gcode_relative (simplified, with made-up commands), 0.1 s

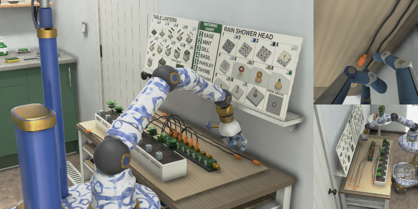R 697 147 901, 31 -1 -95, 95 -3 31, 38, tips 0 28 101, 23 13 146, -23 13 147. Base. Camera -423 -1028 1623, 50 81 -31, 85 -53 0

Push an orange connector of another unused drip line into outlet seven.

G91 G1 X4.5 Y13.5 Z-7.9 A0.1 B0.2 C0.5 S37.5
M100 (thumb) 0.0 -0.2 1.3
